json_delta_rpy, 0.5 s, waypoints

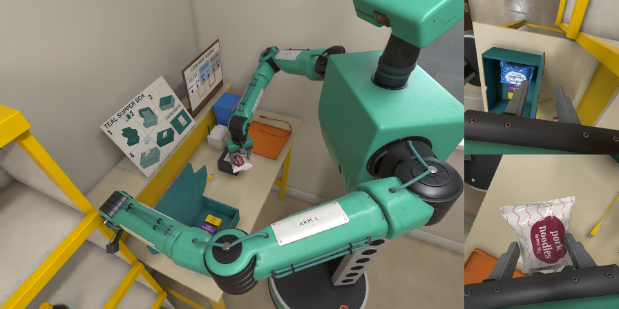R 412 -299 1016, 1 1 -100, 97 24 2, 70. L 755 107 1134, -6 -11 -99, 87 -49 0, 40. Base. Camera 446 530 1931, 0 -69 -73, -100 7 -6

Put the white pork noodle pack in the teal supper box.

{"right": {"position": {"x": 59.4, "y": 109.1, "z": 5.2}, "rotation": {"roll": -0.1, "pitch": -0.2, "yaw": 19.4}, "grip": 0.62}, "left": {"position": {"x": 0.0, "y": 0.2, "z": 0.0}}, "base": {"forward": -0.1, "left": 0.0, "turn_left": 0.0}}
